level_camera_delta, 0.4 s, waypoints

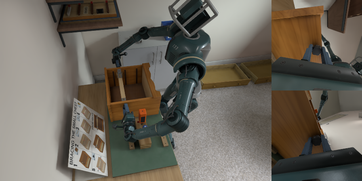R -142 871 1030, 17 0 -98, -14 -99 -3, 29. L -71 871 634, -19 0 98, 31 -95 6, 29. Base. Camera 1850, 0 75 67, 100 0 0

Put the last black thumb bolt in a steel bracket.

R502500500501500496510 L502500500500500500515 B500500500
